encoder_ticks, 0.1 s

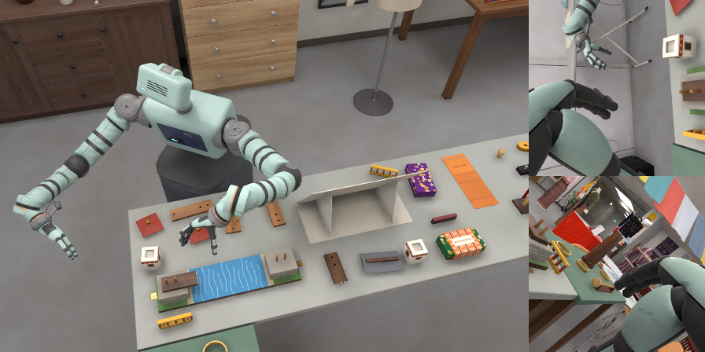R joints 70 36 -9 66 116 -83 -28, 694 -137 160, 23 48 -85, 31 79 53, 76, tips 13 -5 104, 18 84 106, 3 84 105. L joints 97 82 -46 78 -92 97 75, 607 316 335, 53 4 -85, 1 100 6, 81, tips 12 9 104, 18 -87 104, 4 -88 105. Torso joints 141. Base. Camera 1142 716 1445, -59 -22 -78, -36 93 0
2840,2453,1950,2799,3365,1099,1734,76,13,-5,104,18,84,106,3,84,105,3155,2979,1530,2933,1000,3156,2899,81,12,9,104,18,-87,104,4,-88,105,141,0,0,2048

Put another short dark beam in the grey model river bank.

2839,2454,1950,2802,3364,1100,1736,76,13,-5,104,18,83,105,3,85,105,3154,2981,1531,2935,1001,3155,2899,81,12,9,104,18,-88,105,4,-88,105,141,-8,25,2100
